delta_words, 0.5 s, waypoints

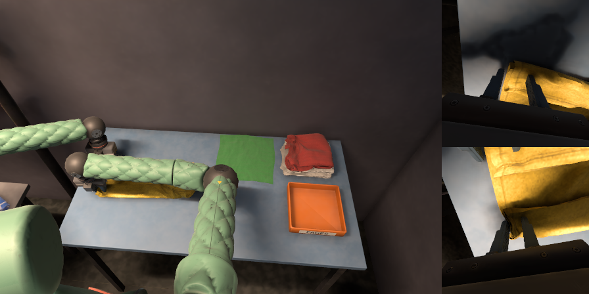R -500 1081 668, 2 99 14, 100 -2 -2, 24. L -499 1080 785, 0 99 -14, 100 0 -2, 42. Base. Camera 1097, -1 77 63, 100 1 0

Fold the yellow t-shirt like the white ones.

R right 6 down 5 tipaway 0 close 13 L right 6 down 6 near 1 tipaway 0 close 34 B500500500
